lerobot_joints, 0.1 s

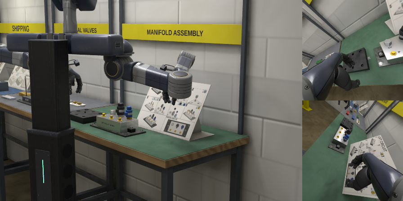R joints 94 82 -79 109 109 -75 -40, 373 -314 199, -1 0 -100, 59 81 0, 43, tips 15 18 124, 24 75 125, 6 76 125, -10 40 66, -22 39 59. L joints 84 97 -89 123 71 -60 45, 426 290 194, -1 2 -100, -100 2 1, 50, tips 15 -14 124, 23 -80 126, 6 -79 125, -10 -40 66, -21 -39 59. Torso joints 663. Base. Camera -1443 -1138 571, 88 45 -18, 45 -89 0
{"right_j1.pos": 93.9, "right_j2.pos": 81.7, "right_j3.pos": -78.6, "right_j4.pos": 109.4, "right_j5.pos": 109.2, "right_j6.pos": -74.9, "right_j7.pos": -39.8, "right_grip.pos": 45, "right_thumb_x.pos": 15.0, "right_thumb_y.pos": 17.8, "right_thumb_z.pos": 124.2, "right_index_x.pos": 23.9, "right_index_y.pos": 75.3, "right_index_z.pos": 125.2, "right_middle_x.pos": 6.2, "right_middle_y.pos": 75.7, "right_middle_z.pos": 125.4, "right_ring_x.pos": -9.9, "right_ring_y.pos": 39.9, "right_ring_z.pos": 66.1, "right_little_x.pos": -21.7, "right_little_y.pos": 38.9, "right_little_z.pos": 59.2, "left_j1.pos": 83.7, "left_j2.pos": 97.2, "left_j3.pos": -88.9, "left_j4.pos": 122.7, "left_j5.pos": 70.9, "left_j6.pos": -59.6, "left_j7.pos": 45.1, "left_grip.pos": 52, "left_thumb_x.pos": 15.1, "left_thumb_y.pos": -14.3, "left_thumb_z.pos": 124.3, "left_index_x.pos": 23.3, "left_index_y.pos": -79.7, "left_index_z.pos": 125.6, "left_middle_x.pos": 6.4, "left_middle_y.pos": -79.3, "left_middle_z.pos": 125.4, "left_ring_x.pos": -10.2, "left_ring_y.pos": -40.4, "left_ring_z.pos": 65.7, "left_little_x.pos": -21.3, "left_little_y.pos": -39.4, "left_little_z.pos": 59.5, "t1.pos": 662.8, "forward.pos": 0.0, "left.pos": 0.0, "turn_left.pos": 0.0}

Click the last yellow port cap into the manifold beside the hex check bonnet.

{"right_j1.pos": 93.8, "right_j2.pos": 81.7, "right_j3.pos": -78.6, "right_j4.pos": 109.3, "right_j5.pos": 109.1, "right_j6.pos": -74.8, "right_j7.pos": -39.8, "right_grip.pos": 44, "right_thumb_x.pos": 15.1, "right_thumb_y.pos": 17.9, "right_thumb_z.pos": 124.2, "right_index_x.pos": 23.9, "right_index_y.pos": 75.3, "right_index_z.pos": 125.1, "right_middle_x.pos": 6.2, "right_middle_y.pos": 75.6, "right_middle_z.pos": 125.3, "right_ring_x.pos": -10.0, "right_ring_y.pos": 39.9, "right_ring_z.pos": 65.6, "right_little_x.pos": -21.3, "right_little_y.pos": 38.6, "right_little_z.pos": 58.5, "left_j1.pos": 91.8, "left_j2.pos": 93.9, "left_j3.pos": -87.8, "left_j4.pos": 116.0, "left_j5.pos": 86.9, "left_j6.pos": -54.0, "left_j7.pos": 11.8, "left_grip.pos": 52, "left_thumb_x.pos": 15.3, "left_thumb_y.pos": -14.3, "left_thumb_z.pos": 124.5, "left_index_x.pos": 23.2, "left_index_y.pos": -79.8, "left_index_z.pos": 125.6, "left_middle_x.pos": 6.3, "left_middle_y.pos": -79.0, "left_middle_z.pos": 125.3, "left_ring_x.pos": -10.3, "left_ring_y.pos": -40.2, "left_ring_z.pos": 65.9, "left_little_x.pos": -20.9, "left_little_y.pos": -39.5, "left_little_z.pos": 59.6, "t1.pos": 662.8, "forward.pos": 0.0, "left.pos": 0.1, "turn_left.pos": 0.0}
